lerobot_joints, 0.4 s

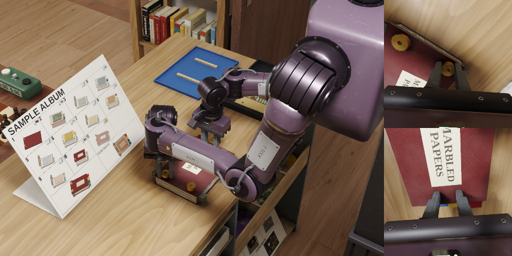R joints 9 -1 -23 79 -39 -87 -29, 434 -35 50, 0 0 -100, 100 0 0, 30. L joints 13 2 -6 75 -55 -86 -1, 476 141 53, -1 0 -100, 88 47 0, 23. Torso joints 926. Base. Camera -229 1032 1204, 43 -62 -65, -83 -56 0
{"right_j1.pos": 8.5, "right_j2.pos": -1.5, "right_j3.pos": -22.7, "right_j4.pos": 79.5, "right_j5.pos": -39.0, "right_j6.pos": -87.1, "right_j7.pos": -28.5, "right_grip.pos": 27, "left_j1.pos": 12.7, "left_j2.pos": 1.8, "left_j3.pos": -6.3, "left_j4.pos": 75.3, "left_j5.pos": -55.2, "left_j6.pos": -86.3, "left_j7.pos": -1.2, "left_grip.pos": 21, "t1.pos": 926.4, "forward.pos": 0.0, "left.pos": 0.0, "turn_left.pos": 0.0}

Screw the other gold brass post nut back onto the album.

{"right_j1.pos": 8.6, "right_j2.pos": -1.3, "right_j3.pos": -22.9, "right_j4.pos": 79.1, "right_j5.pos": -38.9, "right_j6.pos": -86.9, "right_j7.pos": -28.5, "right_grip.pos": 27, "left_j1.pos": 17.7, "left_j2.pos": 5.5, "left_j3.pos": -10.6, "left_j4.pos": 70.5, "left_j5.pos": -71.5, "left_j6.pos": -81.3, "left_j7.pos": -34.2, "left_grip.pos": 0, "t1.pos": 926.3, "forward.pos": 0.0, "left.pos": -0.1, "turn_left.pos": 0.0}
